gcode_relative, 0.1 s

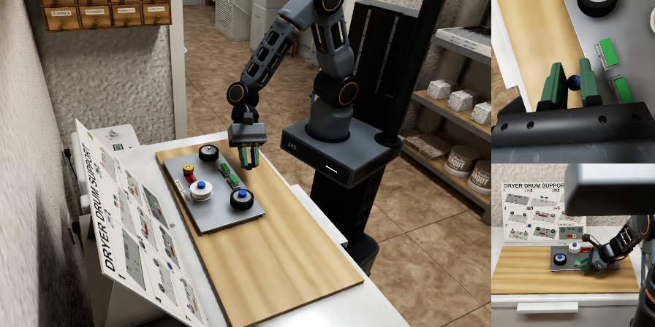R 473 44 74, 37 62 -69, 88 -48 4, 19. Camera 1056 629 657, -57 -58 -58, -74 67 6

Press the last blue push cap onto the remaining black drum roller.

G91 G1 X5.9 Y-18.8 Z12.3 A0.0 B-0.9 C-6.8 S9.9
